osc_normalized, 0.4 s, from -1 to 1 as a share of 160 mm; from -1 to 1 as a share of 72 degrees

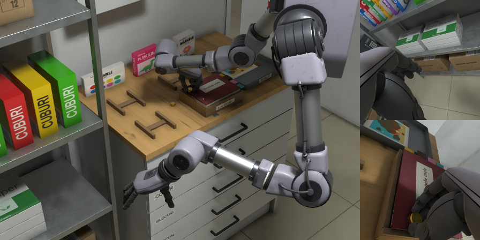R 424 -406 72, 0 0 -100, -85 -53 0, 13, tips 14 31 124, 22 60 125, 5 58 125, -12 43 55, -28 40 51. L 382 347 179, 0 0 -100, -100 0 0, 96, tips 15 12 123, 26 -105 124, 5 -106 125, -16 -106 122, -40 -102 103. Base. Camera 66 1365 1239, 18 -79 -59, -98 -22 0

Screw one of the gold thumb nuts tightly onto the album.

[0.001, -0.004, 0.002, -0.002, 0.001, -0.008, 1.00, -0.023, -0.135, 0.054, 0.006, 0.077, 0.026, 0.000, 0.070, 0.037, 0.000, 0.000, 0.000, 0.000, 0.000, 0.000, 0.000, 0.000, 0.000, 0.000, 0.000, 0.000, -1.00, 0.000, 0.000, 0.000, 0.000, 0.000, 0.000, 0.000, 0.000, 0.000, 0.000, 0.000, 0.000, 0.000, 0.000, 0.000, 0.000, 0.000, 0.000]
